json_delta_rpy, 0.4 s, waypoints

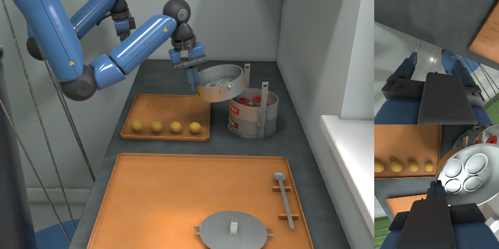R 492 -83 987, 23 1 -97, 97 6 24, 4. L 303 356 967, 15 9 -99, 1 -100 -9, 94. Base. Camera 308 -1314 1494, 12 88 -45, 99 -13 0

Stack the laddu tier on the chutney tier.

{"right": {"position": {"x": 62.9, "y": 28.7, "z": 8.6}, "rotation": {"roll": 0.3, "pitch": -3.7, "yaw": 0.9}, "grip": 0.00}, "left": {"position": {"x": 0.1, "y": -0.1, "z": 0.0}}, "base": {"forward": -0.1, "left": -0.2, "turn_left": 0.0}}
